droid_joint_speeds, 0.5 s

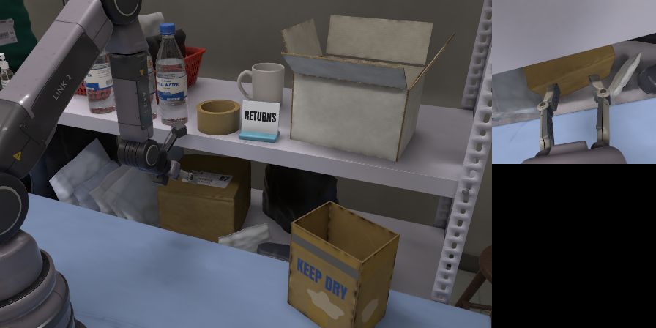R joints -41 47 133 -5 -50 0, 341 311 147, 53 54 -65, 72 -70 0, 40. Camera 144 -581 640, 33 83 -45, 93 -37 0

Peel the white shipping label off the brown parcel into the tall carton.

[0.30, 0.56, -0.58, -0.72, -0.56, 0.02, 0.57]
